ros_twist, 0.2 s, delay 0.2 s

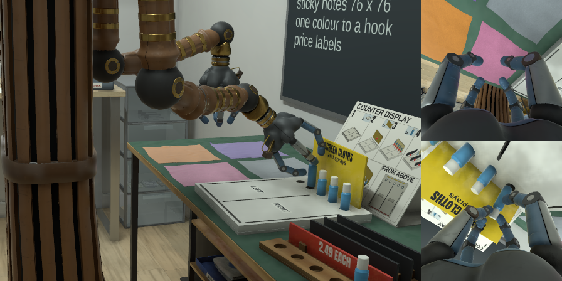R 644 -3 117, 75 -15 -64, 19 98 0, 17, tips 0 -9 180, 45 0 179, 1 27 182, -32 0 179. L 470 332 178, 0 0 -100, 97 -26 0, 60, tips 0 40 179, 40 0 179, 0 -40 179, -40 0 179. Base. Camera -239 -1459 548, 35 91 -23, 94 -35 4

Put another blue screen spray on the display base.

right_twist: {linear: {x: -0.002, y: -0.004, z: -0.002}, angular: {x: 0.03, y: -0.02, z: 0.01}}
right_gripper: {position: 0.002}
right_thumb: {thumb_x: 0.000, thumb_y: 0.000, thumb_z: 0.000}
right_index: {index_x: 0.000, index_y: 0.000, index_z: 0.000}
right_middle: {middle_x: 0.000, middle_y: 0.000, middle_z: 0.000}
right_ring: {ring_x: 0.000, ring_y: 0.000, ring_z: 0.000}
left_twist: {linear: {x: 0.000, y: 0.000, z: 0.000}, angular: {x: 0.00, y: 0.00, z: 0.00}}
left_gripper: {position: 0.060}
left_thumb: {thumb_x: 0.000, thumb_y: 0.000, thumb_z: 0.000}
left_index: {index_x: 0.000, index_y: 0.000, index_z: 0.000}
left_middle: {middle_x: 0.000, middle_y: 0.000, middle_z: 0.000}
left_ring: {ring_x: 0.000, ring_y: 0.000, ring_z: 0.000}
cmd_vel: {linear: {x: 0.000, y: 0.000}, angular: {z: 0.00}}
